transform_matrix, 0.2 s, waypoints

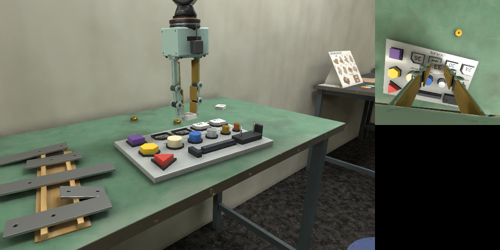R 694 -561 948, -2 1 -100, -100 -4 2, 47. Base. Camera 1178 78 1153, -58 -76 -31, -80 61 0
matrix: 0.044 -0.999 -0.017 0.694 -0.999 -0.044 0.014 -0.561 -0.015 0.016 -1.000 0.948; gripper: 0.047
base: 0.000 0.000 0.000

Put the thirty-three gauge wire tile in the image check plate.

matrix: -0.040 -0.999 -0.003 0.705 -0.999 0.040 -0.001 -0.567 0.001 0.003 -1.000 0.929; gripper: 0.035
